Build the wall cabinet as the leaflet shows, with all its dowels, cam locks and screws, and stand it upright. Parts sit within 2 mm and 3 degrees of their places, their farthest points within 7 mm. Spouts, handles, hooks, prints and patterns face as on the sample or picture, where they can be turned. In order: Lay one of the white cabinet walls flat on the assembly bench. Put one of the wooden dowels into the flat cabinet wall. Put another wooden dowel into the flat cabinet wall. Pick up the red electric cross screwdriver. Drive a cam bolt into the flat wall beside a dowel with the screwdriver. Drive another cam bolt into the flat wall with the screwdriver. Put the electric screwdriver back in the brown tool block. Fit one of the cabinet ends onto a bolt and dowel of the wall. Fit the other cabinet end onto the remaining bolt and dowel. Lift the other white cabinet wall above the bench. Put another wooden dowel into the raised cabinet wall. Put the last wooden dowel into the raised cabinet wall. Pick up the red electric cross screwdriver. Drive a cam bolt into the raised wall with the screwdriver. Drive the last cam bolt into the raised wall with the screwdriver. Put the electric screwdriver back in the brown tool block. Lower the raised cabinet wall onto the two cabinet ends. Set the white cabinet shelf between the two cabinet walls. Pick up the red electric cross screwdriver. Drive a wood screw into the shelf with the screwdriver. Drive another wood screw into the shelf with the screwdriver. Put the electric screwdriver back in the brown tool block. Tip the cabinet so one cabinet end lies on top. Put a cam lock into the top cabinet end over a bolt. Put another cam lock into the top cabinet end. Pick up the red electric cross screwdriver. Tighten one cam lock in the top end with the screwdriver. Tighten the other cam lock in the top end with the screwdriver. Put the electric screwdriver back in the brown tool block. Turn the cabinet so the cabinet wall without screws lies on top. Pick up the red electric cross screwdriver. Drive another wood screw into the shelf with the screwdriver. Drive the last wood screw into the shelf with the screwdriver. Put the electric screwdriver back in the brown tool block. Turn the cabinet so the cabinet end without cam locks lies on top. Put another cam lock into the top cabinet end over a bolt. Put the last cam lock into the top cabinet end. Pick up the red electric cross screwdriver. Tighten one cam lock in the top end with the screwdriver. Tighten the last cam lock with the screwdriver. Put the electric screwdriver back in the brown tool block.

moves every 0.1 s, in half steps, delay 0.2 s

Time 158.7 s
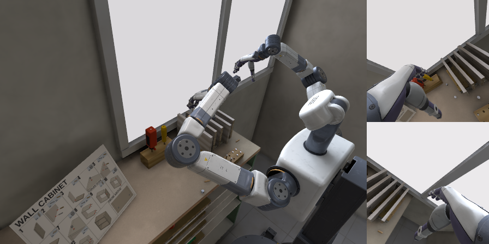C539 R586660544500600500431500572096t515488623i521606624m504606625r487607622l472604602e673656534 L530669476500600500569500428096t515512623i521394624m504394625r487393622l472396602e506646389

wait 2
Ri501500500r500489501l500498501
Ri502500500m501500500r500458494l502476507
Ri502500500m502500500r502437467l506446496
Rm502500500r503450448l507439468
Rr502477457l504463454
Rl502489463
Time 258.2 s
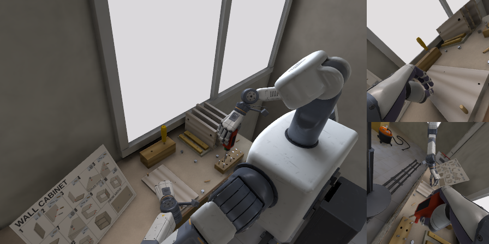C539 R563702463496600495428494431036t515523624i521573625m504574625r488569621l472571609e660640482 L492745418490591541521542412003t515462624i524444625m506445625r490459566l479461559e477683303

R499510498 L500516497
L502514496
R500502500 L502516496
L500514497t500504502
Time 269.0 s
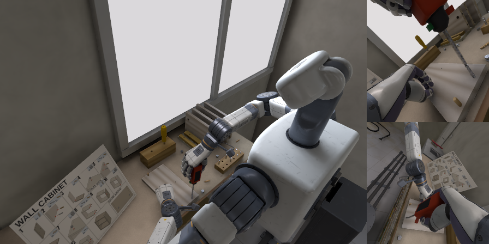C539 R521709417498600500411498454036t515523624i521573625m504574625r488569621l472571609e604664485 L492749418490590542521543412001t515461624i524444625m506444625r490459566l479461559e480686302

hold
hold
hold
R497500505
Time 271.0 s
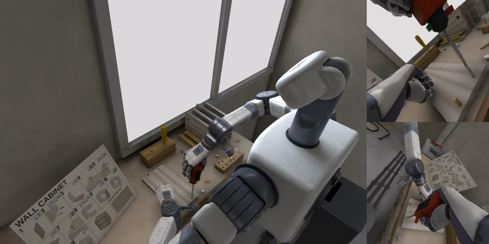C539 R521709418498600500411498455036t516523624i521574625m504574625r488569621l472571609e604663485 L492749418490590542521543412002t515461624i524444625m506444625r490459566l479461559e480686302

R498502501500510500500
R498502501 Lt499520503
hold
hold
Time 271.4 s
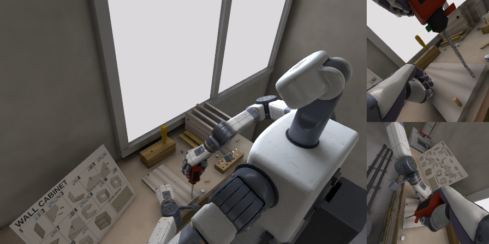C539 R521709418497600500404498471036t516523624i521574625m504574625r488569621l472571609e604667483 L492749418490590542521543412002t515461624i524444625m506444625r490459566l479461559e480686302

R499500496
R502498493499498498500
R502498493499484498500
R499500498500470500500
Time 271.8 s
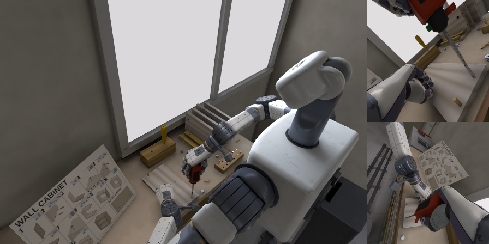C539 R521709417498600500404498471036t516523624i521574625m504574625r488569621l472571609e603667483 L492749418490590542521543412002t515461623i524444625m506444625r490459566l479461559e480686302

R497500503500462500500
R498500504500460500500e497462518
R498500504499458498500 Lt499519504
R498500504500462500500
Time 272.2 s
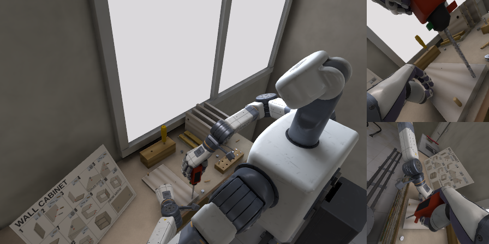C539 R521708416498600500410498456036t516523624i521574625m504574625r488569621l472571609e603664485 L492749418490590542521543412002t515461623i524444625m506444625r490459566l479461559e480686302

R497500503498474501500
R498502501498492501500
R497504500499514498500
R497504500499530498500
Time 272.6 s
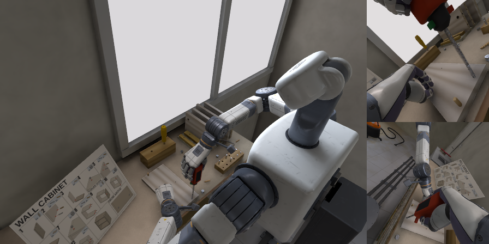C539 R521708417498600500424498435036t516523624i521574625m504574625r488569621l472571609e602658487 L492749418490590542521543412002t515461624i524444625m506444625r490459566l479461559e480686302

R497504500500538500500
R498504501500542500500
R498502501500542500500
R496502501500540500500
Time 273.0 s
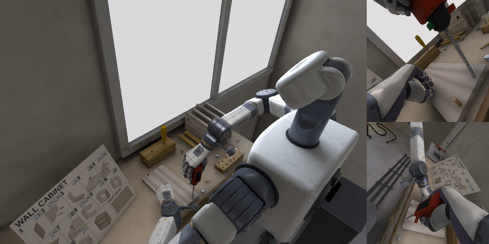C539 R521709416498600499415498448036t516523624i521574625m504574625r488569621l472571609e603661486 L492749418490590542521543412002t515461624i524444625m506444625r490459566l479461559e480686302

R496502501500526500500
hold
hold
hold
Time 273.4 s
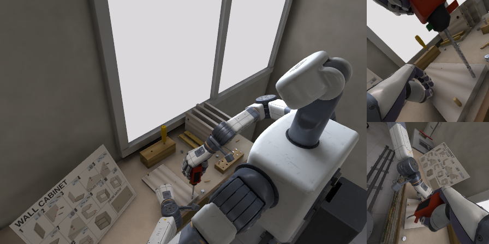C539 R521709416498600499404498470036t516523624i521574625m504574625r488569621l472571609e603667484 L492749418490590542521543412002t515461624i524444625m506444625r490459566l479461559e480686302

R497500505
R495498507502498499500
R494500508502486499500
R495500504500470500500
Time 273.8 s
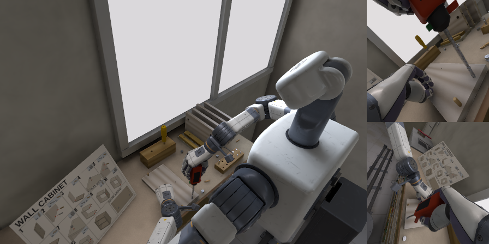C539 R521708416498600499404498471036t516523624i521574625m504574625r488569621l472571609e603667484 L492749418490590542521543412002t515461624i524444625m506444625r490459566l479461559e480686302

R495500504500460500500t502534488i499483496e498464517
R497500503500460500500
R497500503500460500500
R497500503500462500500
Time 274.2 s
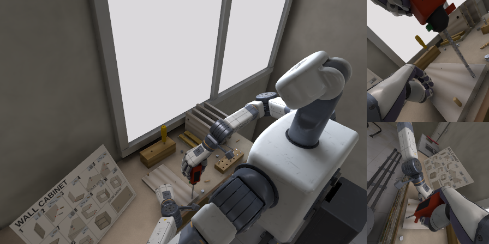C539 R521708417498600500410498456036t516523624i521574625m504574625r488569621l472571609e603663486 L492749418490590542521543412002t515461624i524444625m506444625r490459566l479461559e480686302

R497500503500474500500
R498502501500492500500
R498502501500514500500
R498502501499530498500
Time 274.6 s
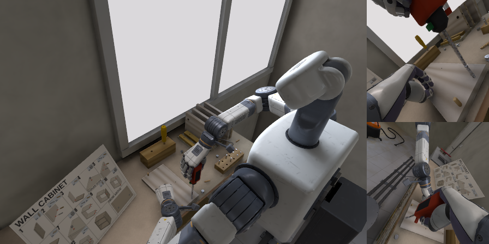C539 R521708417498600500424498435036t516523624i520574625m504574625r488569621l472571609e601658487 L492749418490590542521543412002t515461624i524444625m506444625r490459566l479461559e480686302

R498502501497538500500
R499502498500542500500
R499502498500542500500
R499502498500538500500
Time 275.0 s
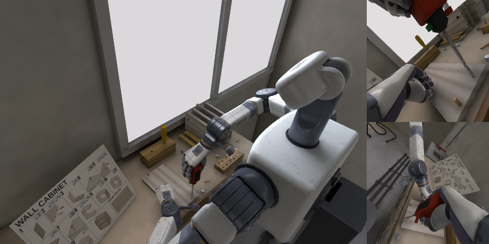C539 R521709417498600499415498448036t516523624i520574625m504574624r488569621l472571609e603661486 L492749418490590542521543412002t515461624i524444625m506444625r490459566l479461559e480686302

R498502501500526500500e499514493
hold
hold
hold
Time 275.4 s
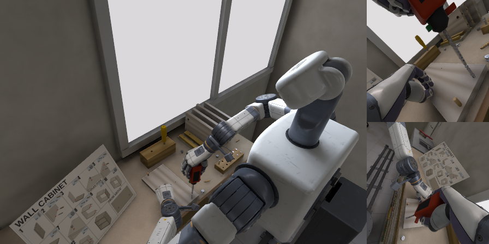C539 R521709417498600500404498471036t516523624i520574625m504574625r488569621l472571609e603666484 L492749418490590542521543412002t515461624i524444625m506444625r490459566l479461559e480686302

R500500500
R500500500499496498500
R500500500499484498500
R498500501500470500500
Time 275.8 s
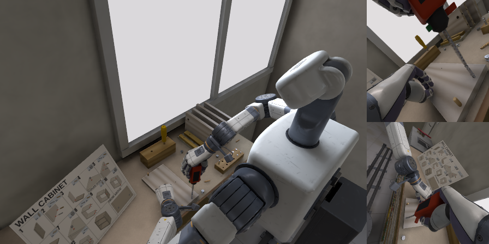C539 R521708417498600500404498472036t516523624i520574625m504574625r488569621l472571609e603665484 L492749418490590542521543412002t515461624i524444625m506444625r490459566l479461559e480686302

R500500503500462500500
R498500504500460500500
R498500504500458500500
R497500503500462500500
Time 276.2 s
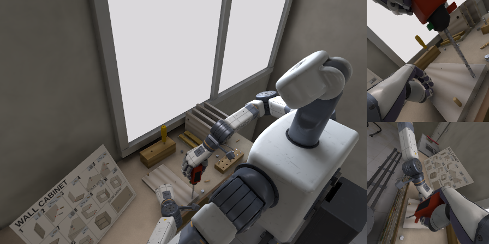C539 R522708417498600500410498456036t516523624i520574625m504574625r488569621l472571609e603662486 L492749418490590542521543412002t515461624i524444625m506444625r490459566l479461559e480686302

R497500503497476500500
R496502501497492500500
R498504501500512500500
R498504501500530500500
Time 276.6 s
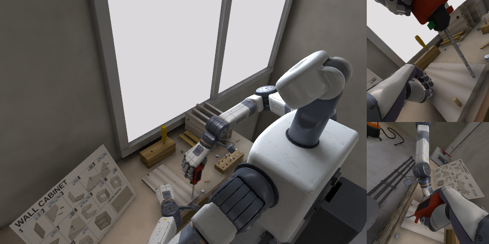C539 R521708417498600499423498436036t516523624i520574625m504574625r488569621l472571609e602657488 L492749418490590542521543412002t515461624i524444625m506444625r490459566l479461559e480686302

R498504501500540500500
R497502500500542500500e502526490
R497502500500542500500 Lt500520503
R497502500499538498500
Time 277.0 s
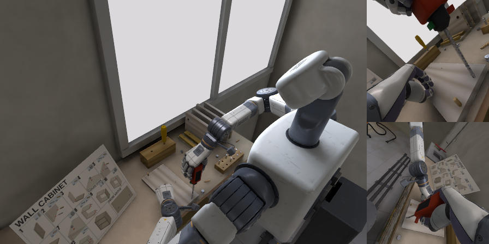C539 R521709417498600499415498448036t516523624i520574625m504574624r488569621l472571609e603660487 L492749418490590542521543412002t515461624i524444625m506444625r490459566l479461559e480686302

R497502500499526498500
Rt501534488i500483496
hold
hold
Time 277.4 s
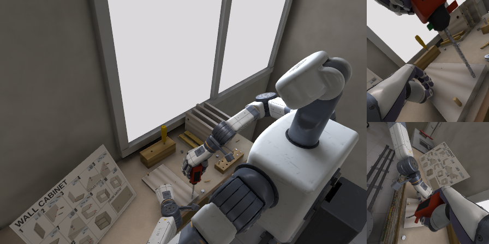C539 R521708417498600500405498470036t516523624i520574625m504574625r488569621l472571609e603665485 L492749418490590542521543412002t515461624i524444625m506444625r490459566l479461559e480686302

R497500503 Lt499519503
R497498503500498500500
R497494503500490500500
R498492501500482500500
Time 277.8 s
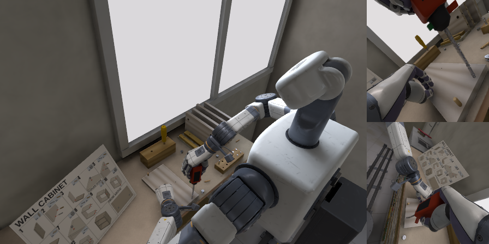C539 R521709417498600500404498471036t514523624i521573625m504574625r488569621l472571609e603665484 L492749418490590542521543412002t515461623i524444625m506444625r490459566l479461559e480686302

R497488503498472501500
R497490503498466501500t503534488 Lt499519504
R497492503500462500500
R498494501500460500500
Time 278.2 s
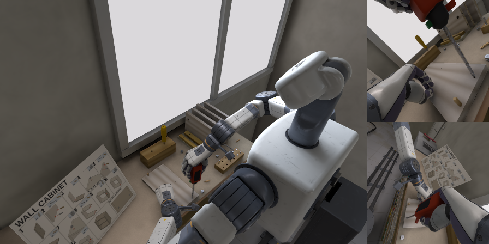C539 R521707417498600500408498461036t515523624i521573625m504574625r488569621l472571609e603662486 L492750418490590542521543412002t515461623i524444625m506444625r490459566l479461559e480686302

R497496503500462500500e491466511
R497496503500466500500
R497498503500478500500
hold
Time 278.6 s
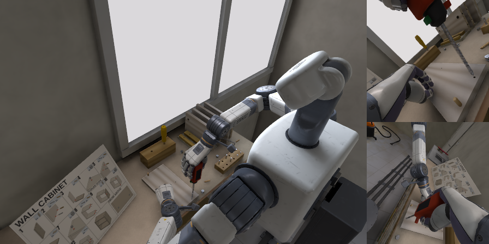C539 R521706417498600499421498438036t515523624i521573625m504574625r488569621l472571609e602656488 L492749418490590542521543412002t515461624i524444625m506444625r490459566l479461559e480686302

Lt499518504
R498498501
hold
hold
R497502500
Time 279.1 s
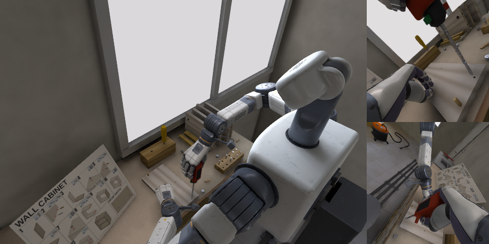C539 R521706417498600499428498431036t515523624i521573625m504574625r488569621l472571609e601654488 L492749418490590542521543412001t515461624i524444625m506444625r490459566l479461559e480686302

R499506498 Lt498519503
R499506498t504534488r499500500
R497504500
hold
hold
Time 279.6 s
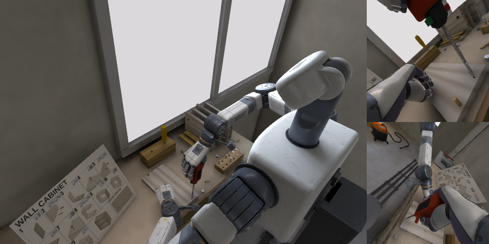C539 R521707417498600499428498431036t515523624i521573625m504574625r487569621l472571609e601655488 L492749418490590542521543412001t515460624i524444625m506444625r490459566l479461559e480686302

R498500501 Lt499520503
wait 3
R497500503
R495500504 Lt498520502
hold
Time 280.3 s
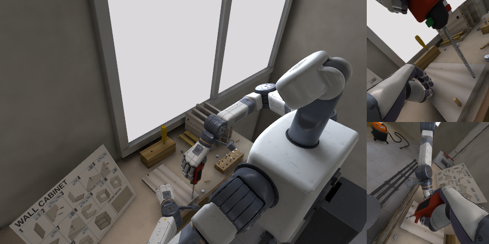C539 R521707417498600499428498431036t516523624i521574625m504574625r487569621l472571609e601655488 L492749418490590542521543412001t515461624i524444625m506444625r490459566l479461559e480686302

R497500503 Lt498520503
hold
R498502501
hold
Lt499519504
R497502500
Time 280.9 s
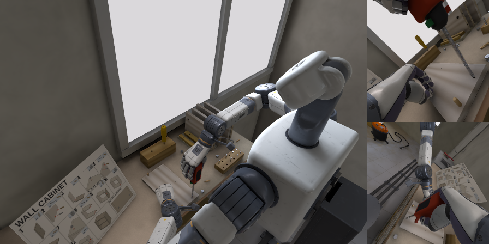C539 R521708417498600499428498431036t516523624i521574625m504574625r487569621l472571609e601655488 L492750418490590542521543412002t515461623i524444625m506444625r490459566l479461559e480686302

hold
R498504501
Lt499519503
hold
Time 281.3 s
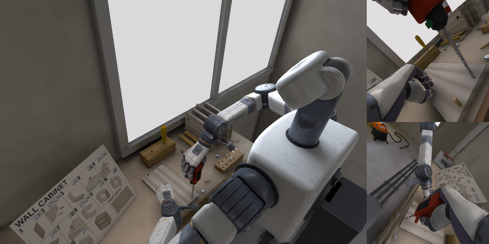C539 R521708417498600499428498431036t516523624i521574625m504574625r487569621l472571609e601655488 L492749418490590542521543412002t515461624i524444625m506444625r490459566l479461559e480686302

hold
R497500503
R497496503
hold
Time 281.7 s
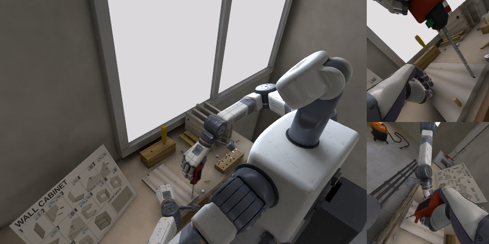C539 R521708417498600499428498431036t516523624i521574625m504574625r487569621l472571609e601655488 L492750418490590542521543412002t515461623i524444625m506444625r490459566l479461559e480686302

hold
Lt499518504
hold
hold
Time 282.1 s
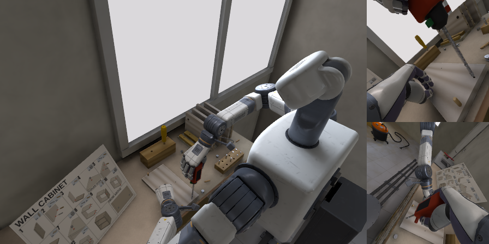C539 R521708417498600499428498431036t516523624i521574625m504574625r487569621l472571609e601655488 L492750418490590542521543412002t515461623i524444625m506444625r490459566l479461559e480686302

hold
R497500500
hold
hold
R498502501
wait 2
R498500501
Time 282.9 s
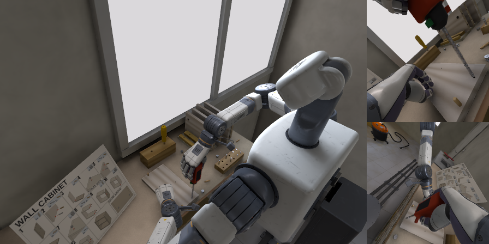C539 R521708417498600499428498431036t516523624i521574625m504574625r487569621l472571609e601655488 L492749418490590542521543412001t515461624i524444625m506444625r490459566l479461559e480686302

hold
R498500501
Lt499519503
R497502503
hold
R498500501 Lt499519504
hold
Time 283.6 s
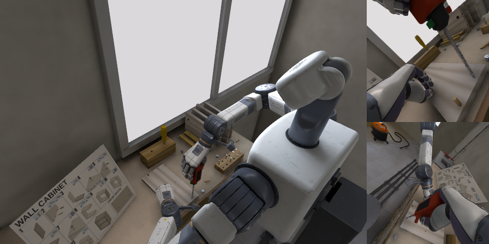C539 R521708417498600499428498431036t516523624i521574625m504574625r487569621l472571609e601655488 L492749418490590542521543412001t515461624i524444625m506444625r490459566l479461559e480686302

hold
hold
hold
R496500501
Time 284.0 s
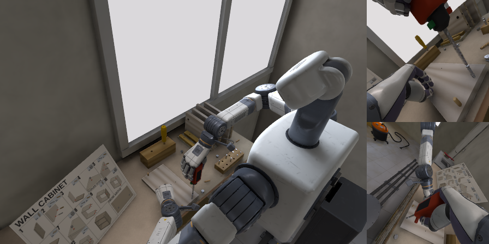C539 R521708417498600499428498431036t516523624i521574625m504574625r487569621l472571609e601655488 L492749418490590542521543412001t515461624i524444625m506444625r490459566l479461559e480686302

R496502501500506500500
R497502500500514500500
R498502501500524500500
R498502501499534498500 Lt499520503
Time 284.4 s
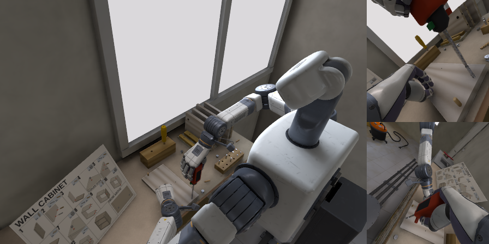C539 R521708417498600499426498433036t516523624i521574625m504574625r487569621l472571609e601656488 L492749418490590542521543412001t515461624i524444625m506444625r490459566l479461559e480686302

R498502501499540498500t502534487r501500500
R498502501500540500500
R497502500500540500500
R497502500500538500500 Lt499520502
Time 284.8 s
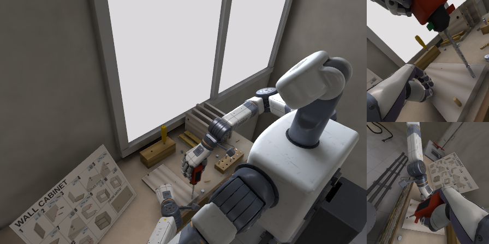C539 R521708417498600499413498452036t515523624i521574625m504574625r487569621l472571609e603659487 L492749418490590542521543412001t515461624i524444625m506444625r490459566l479461559e480686302

R497502500500526500500e495516491
hold
hold
Lt499519504
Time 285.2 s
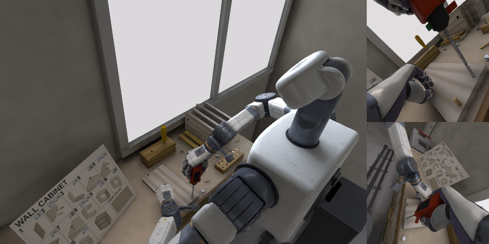C539 R521708417498600500404498471036t514523624i521573625m504574625r488569622l472571609e603665485 L492750418490590542521543412002t515461623i524444625m506444625r490459566l479461559e480686302

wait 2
R500506503
R500508503
R500512503
R500514503
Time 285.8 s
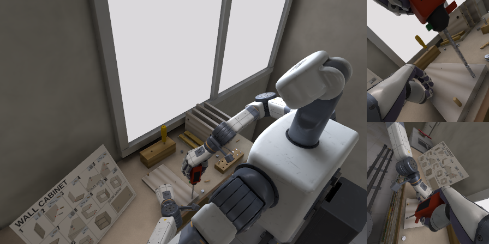C539 R521709417498600500404498471036t514523624i521573625m504574625r488569622l472571609e603664485 L492750418490590542521543412002t515461623i524444625m506444625r490459566l479461559e480686302

R501516504 Lt499518504
R501518504t505534488m501486495
R499518506500502497500
hold
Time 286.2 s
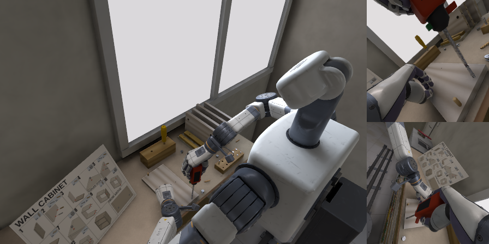C539 R521709417497600500404497471036t514523624i521573625m504574625r488569622l472571609e603664485 L492750418490590542521543412002t515461623i524444625m506444625r490459566l479461559e480686302

hold
hold
hold
R500516503
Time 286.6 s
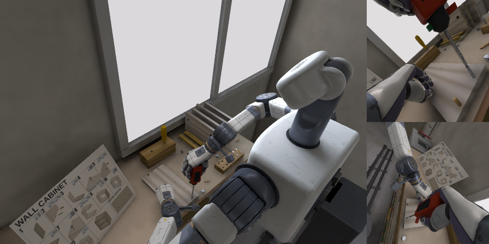C539 R521709417497600500404497471036t514523624i521573625m505575624r488569622l472571609e603665485 L492749418490590542521543412001t515460624i524444625m506444625r490459566l479461559e480686302

Rt506534488
hold
Lt499520503
R501516504
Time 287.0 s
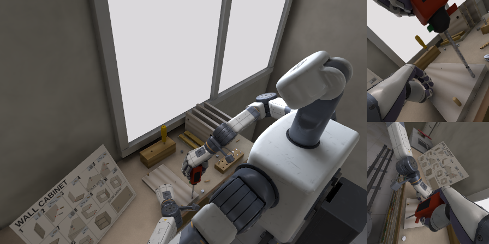C539 R521709417497600500404497471036t514523624i521573625m505575624r488569622l472571609e603665485 L492749418490590542521543412001t515460624i524444625m506444625r490459566l479461559e480686302

hold
hold
Rt507534488m499486496
R498516504 Lt499519504
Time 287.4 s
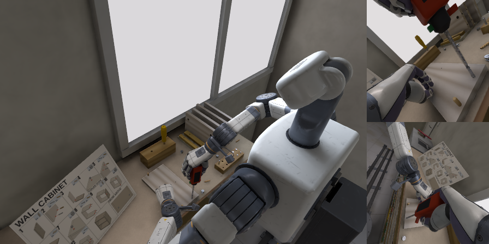C539 R522709417497600500404497471036t514523624i521573625m505575624r488569622l472571609e604665485 L492750418490590542521543412002t515461623i524444625m506444625r490459566l479461559e480686302

hold
hold
Lt500519504
hold
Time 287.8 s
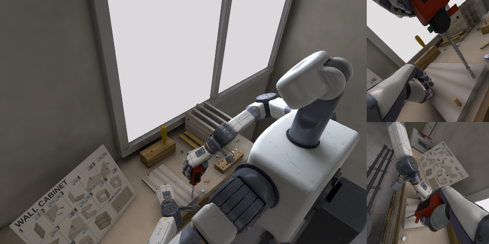C539 R521710417497600500404497471036t515523624i521573625m504575624r488569622l472571609e604665485 L492749418490590542521543412001t515461624i524444625m506444625r490459566l479461559e480686302

hold
R500516503
hold
Lt499520503
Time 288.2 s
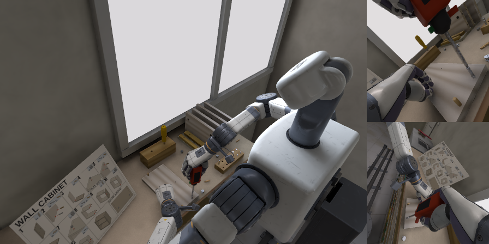C539 R521710417497600500404497471036t515523624i521573625m504575624r488569622l472571609e604665485 L492749418490590542521543413001t515460625i524444625m506444625r490459566l479461559e480686302

Rt508534487
Lt499520502
hold
hold
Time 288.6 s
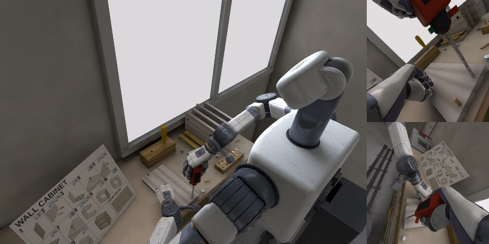C539 R521710417497600500405497470036t515523624i521573625m504575624r488569622l472571609e603665485 L492749418490590542521543412001t515460625i524444625m506444625r490459566l479461559e480686302

R501516504
hold
R500516503
hold
